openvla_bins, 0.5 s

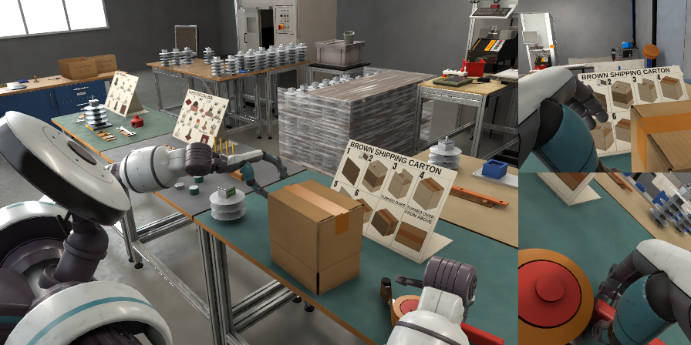R 466 364 994, 15 90 40, 62 -40 67, 17, tips 20 40 153, 33 77 154, 9 77 154. L 47 35 1313, 69 71 16, -62 68 -39, 69, tips 21 -14 153, 29 -103 155, 6 -102 154. Base. Camera 796, -5 -91 -41

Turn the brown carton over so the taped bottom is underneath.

124 93 114 132 128 129 46 127 116 131 129 135 129 128 133 129 128 128 128 128 128 128 129 128 127 128 128 130 128 128 130 128 128 128 128
